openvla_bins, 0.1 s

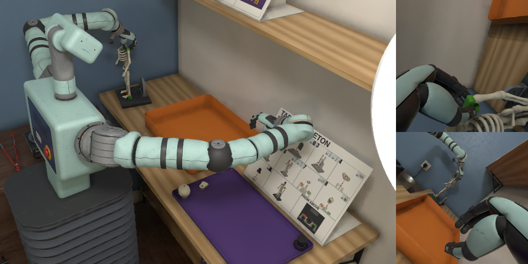R 200 -4 1404, -30 47 83, -49 -82 29, 25, tips 13 21 105, 17 58 105, 4 58 105. L -322 -387 1882, -19 51 84, -93 17 -31, 9, tips 13 -27 104, 18 -48 105, 3 -48 105. Base. Camera 1059, 2 -82 -57

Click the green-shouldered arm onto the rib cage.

128 128 128 128 128 128 80 128 128 128 128 128 128 128 128 128 128 129 129 128 128 128 0 129 127 127 128 130 127 128 129 127 128 128 128
